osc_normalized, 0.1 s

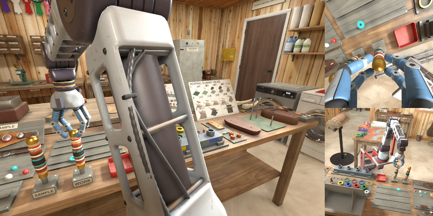R 818 -134 212, 1 0 -100, -80 -60 -1, 24, tips 18 -20 147, 18 20 147, -18 20 147, -18 -20 147. Base. Camera 291 112 468, 51 -80 -33, -84 -54 0

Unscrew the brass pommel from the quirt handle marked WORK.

[0.000, 0.000, 0.000, 0.001, -0.002, -0.353, 0.64, 0.002, 0.006, -0.002, 0.000, 0.000, 0.000, 0.000, 0.000, 0.000, 0.000, 0.000, 0.000, 0.000, 0.000, 0.000]
